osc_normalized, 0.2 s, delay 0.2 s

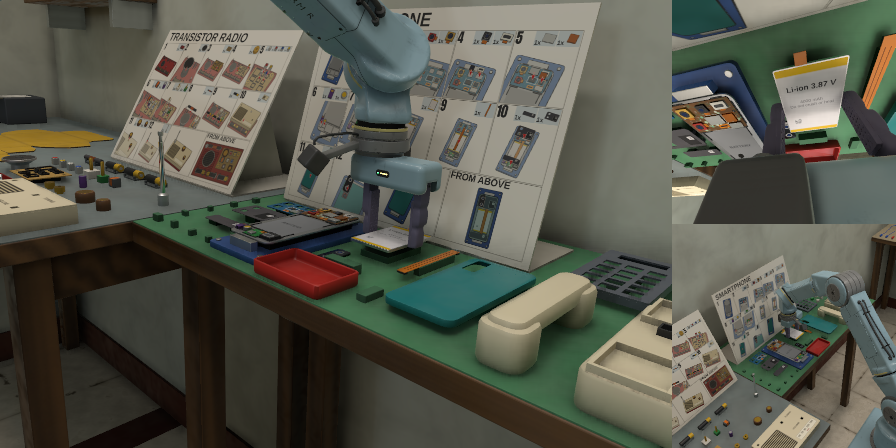R 623 -173 31, 0 0 -100, 1 -100 0, 57. Camera 104 -597 222, 70 66 -28, 69 -72 4

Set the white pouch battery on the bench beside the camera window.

[0.001, -0.002, -0.010, 0.000, 0.000, 0.000, -0.31]
